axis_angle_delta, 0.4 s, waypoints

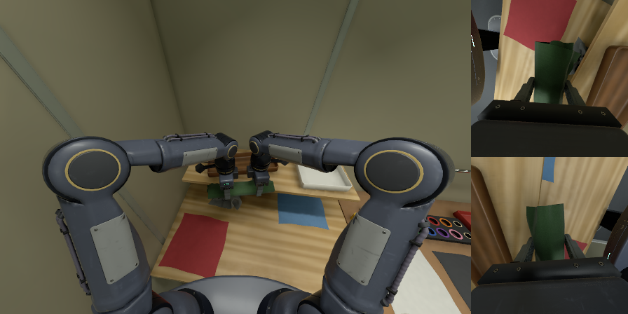R 454 -88 310, 0 0 -100, -99 -13 0, 60. L 440 35 310, 0 0 -100, 99 12 0, 60. Base. Head 0 42. Camera 57 0 836, 74 0 -67, 0 -100 0

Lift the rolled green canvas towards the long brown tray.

right position: 2.6 -0.1 0.2; rotation: -0.23 0.25 0.94 0.1; gripper: 5.8
left position: 2.6 -0.1 0.2; rotation: 0.18 -0.27 0.95 0.1; gripper: 5.8
base: 0.0 0.0 0.0
head: 0.0 0.1
